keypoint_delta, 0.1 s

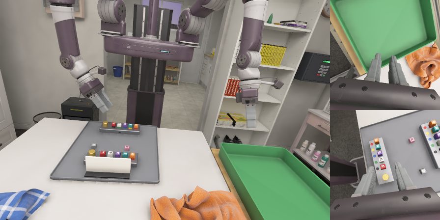R -211 311 688, 60 80 -3, -3 -1 -100, 45. L 341 249 552, 19 92 -35, -48 -23 -85, 21. Base. Camera 433, 5 39 92, 99 -13 0

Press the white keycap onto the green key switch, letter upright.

R467480496511494501503494486 L500500500 B500500500
